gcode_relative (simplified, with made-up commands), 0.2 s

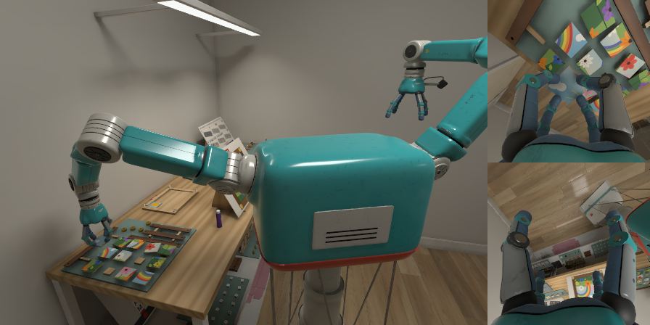R 280 -395 465, 0 0 -100, 0 100 0, 126, tips 0 -73 123, 72 0 123, 0 72 123, -72 0 123. L 161 731 125, -1 0 -100, 93 -38 -1, 37, tips 0 24 122, 26 0 122, 0 -27 123, -26 0 122. Base. Camera -618 287 654, 93 -7 -35, -9 -99 -4

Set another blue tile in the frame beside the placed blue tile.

T2 G91 G1 X12.8 Y6.7 Z1.8 A0.0 B0.0 C0.0 S22.2
T2 M100 (middle) 0.0 0.9 -0.9
